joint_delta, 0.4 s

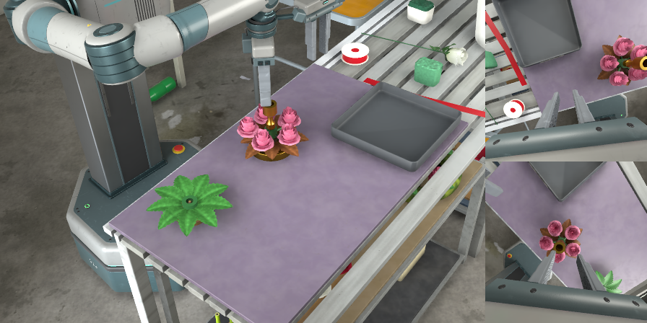R joints 102 7 -90 94 -79 91 -142, 549 72 200, 0 -1 -100, 75 -67 0, 54. L joints 99 59 -88 121 99 -96 60, 501 311 180, 0 0 -100, -5 -100 0, 34. Torso joints 541. Base. Camera 1451 -761 1086, -58 47 -67, 68 73 -7

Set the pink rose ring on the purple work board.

R493476491499492485586500 L500500500500500500500500 B500500500
